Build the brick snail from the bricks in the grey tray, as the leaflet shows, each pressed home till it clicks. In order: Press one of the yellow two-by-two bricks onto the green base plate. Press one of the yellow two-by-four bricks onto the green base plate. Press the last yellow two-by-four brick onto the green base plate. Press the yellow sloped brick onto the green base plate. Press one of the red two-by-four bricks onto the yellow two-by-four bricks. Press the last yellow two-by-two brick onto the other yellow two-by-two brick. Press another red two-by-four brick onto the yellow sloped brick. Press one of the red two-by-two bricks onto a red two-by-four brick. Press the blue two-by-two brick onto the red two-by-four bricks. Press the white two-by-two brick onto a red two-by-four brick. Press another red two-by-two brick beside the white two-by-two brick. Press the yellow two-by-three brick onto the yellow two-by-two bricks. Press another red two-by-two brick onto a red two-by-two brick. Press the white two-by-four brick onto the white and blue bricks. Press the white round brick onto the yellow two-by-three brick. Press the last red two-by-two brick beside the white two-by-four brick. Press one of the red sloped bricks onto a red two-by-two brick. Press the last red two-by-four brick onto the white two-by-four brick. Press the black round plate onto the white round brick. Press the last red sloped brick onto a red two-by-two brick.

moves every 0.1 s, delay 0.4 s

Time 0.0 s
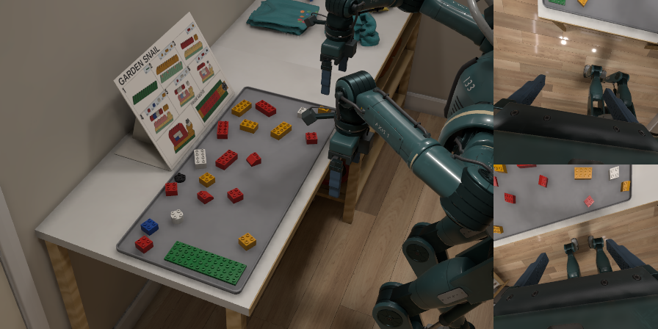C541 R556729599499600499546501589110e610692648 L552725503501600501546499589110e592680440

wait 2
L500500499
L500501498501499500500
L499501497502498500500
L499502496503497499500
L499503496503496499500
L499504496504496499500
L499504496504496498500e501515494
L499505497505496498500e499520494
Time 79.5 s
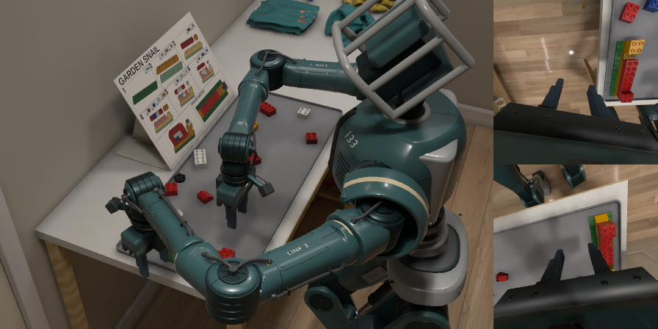C541 R498770527499600500457499410046e517713600 L450765487501600500567500574046e490706423

R523504562500500499500 L486520561
R523504561 L487528557
R522504560 L489533549500500502500
R522505561 L492534533
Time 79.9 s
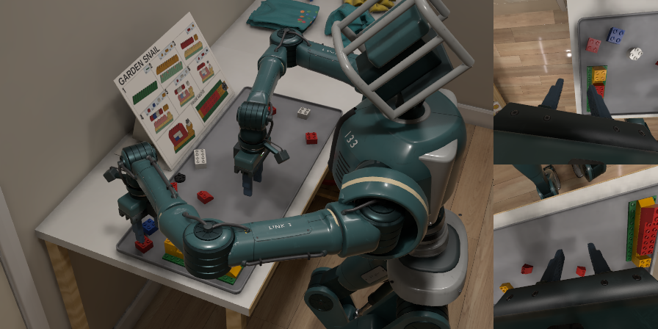C541 R507770553499600500457500410046e533713624 L444770514501600500567499575046e482709449

R522506560e566496524 L495528516
R523506560e569494518 L497517505
R522506559
R522508561500501499500 L499501500
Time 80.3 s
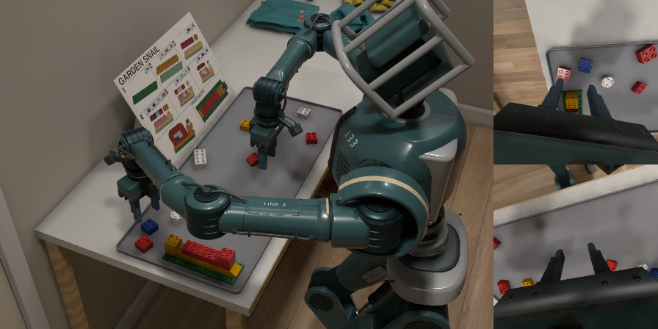C541 R515772576499600500457499410046e560714641 L441781534501600500567500575046e484717474

R522509560
R522509560
R522509560
R522511560500500500500
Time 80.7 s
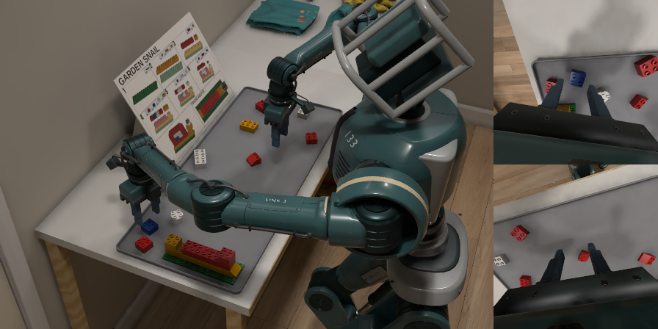C541 R526775605500600500457500410046e588712646 L440787536500600500567500575046e485719477

R522512559
R521514558
R520515554
R515516541
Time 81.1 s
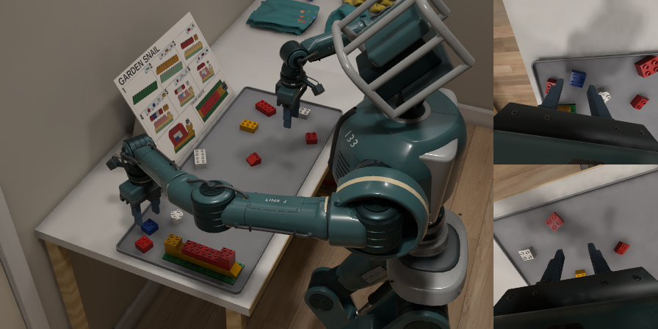C541 R534778627500600500456500410046e608711643 L440787536500600500567500575046e485720476

R510515527
R504510513
Re502503499
hold
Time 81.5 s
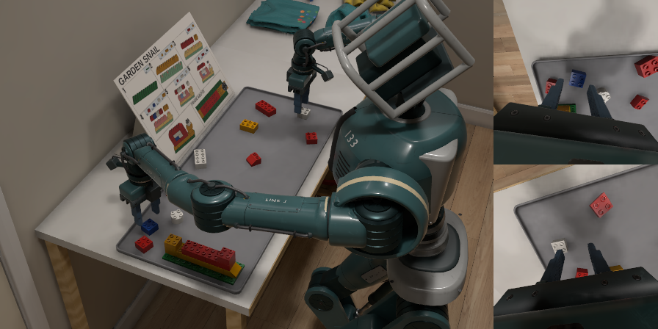C541 R544785653501600500456500410046e614709641 L440787536500600500567500575046e484719476

hold
L502511501
R500500500 L503522502
L503522501
